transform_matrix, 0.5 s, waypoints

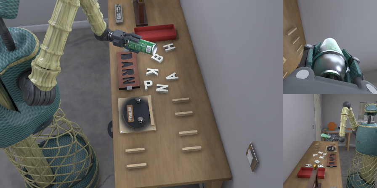R 648 -170 323, 52 -85 0, 1 0 100, 64. Camera 6 -1323 1470, 31 56 -77, 85 -53 -4
matrix: 0.855 0.006 0.519 0.648 0.519 -0.002 -0.855 -0.170 -0.004 1.000 -0.005 0.323; gripper: 0.064

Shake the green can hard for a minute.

matrix: 0.858 0.005 0.514 0.603 0.514 -0.001 -0.858 -0.101 -0.004 1.000 -0.004 0.321; gripper: 0.054
